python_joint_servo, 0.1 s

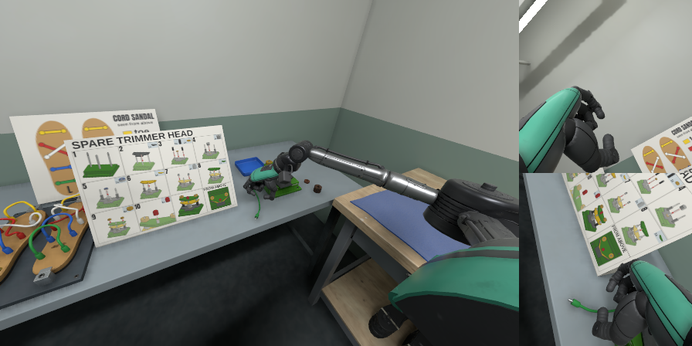R joints 65 69 -60 104 87 -55 -15, 525 -258 74, 2 -1 -100, 73 69 0, 15, tips 17 26 107, 17 68 108, 7 43 74, -10 40 66, -21 39 60. L joints 136 63 -71 112 62 -76 49, 478 234 599, 76 0 -65, -65 0 -76, 15, tips 17 -26 106, 17 -68 108, 7 -43 74, -10 -40 66, -21 -39 59. Torso joints 250. Base. Head -27 28. Camera 134 -40 472, 73 -40 -55, -44 -89 5
right.servo_j([1.131, 1.205, -1.053, 1.807, 1.515, -0.968, -0.257])
right.gripper.move(0.015)
right.move_thumb(0.017, 0.026, 0.107)
right.move_index(0.017, 0.068, 0.108)
right.move_middle(0.007, 0.043, 0.074)
right.move_ring(-0.010, 0.040, 0.066)
right.move_little(-0.021, 0.039, 0.060)
left.servo_j([2.378, 1.102, -1.231, 1.959, 1.090, -1.334, 0.853])
left.gripper.move(0.015)
left.move_thumb(0.017, -0.026, 0.106)
left.move_index(0.017, -0.068, 0.108)
left.move_middle(0.007, -0.043, 0.074)
left.move_ring(-0.010, -0.040, 0.066)
left.move_little(-0.021, -0.039, 0.059)
torso.move(0.250)
base.move(0.000, 0.000, 0.000)
head.move(-0.463, 0.482)

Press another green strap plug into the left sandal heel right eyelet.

right.servo_j([1.094, 1.178, -1.048, 1.712, 1.616, -0.962, -0.270])
right.move_ring(-0.010, 0.041, 0.065)
left.move_thumb(0.017, -0.026, 0.107)
